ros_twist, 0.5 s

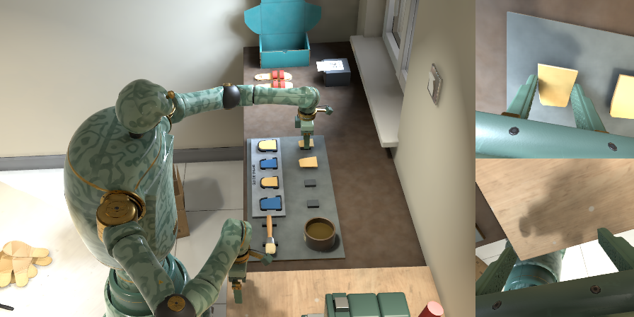R 394 -220 868, -1 -1 -100, 0 -100 1, 110. L 582 488 817, 0 1 -100, 4 -100 -1, 45. Base. Camera 565 -1159 2171, -12 75 -66, 99 10 -7

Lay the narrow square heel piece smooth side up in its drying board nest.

right_twist: {linear: {x: 0.000, y: 0.000, z: 0.000}, angular: {x: 0.00, y: 0.00, z: 0.00}}
right_gripper: {position: 0.110}
left_twist: {linear: {x: -0.100, y: -0.100, z: 0.052}, angular: {x: 0.00, y: 0.00, z: 0.00}}
left_gripper: {position: 0.040}
cmd_vel: {linear: {x: 0.000, y: 0.000}, angular: {z: 0.000}}
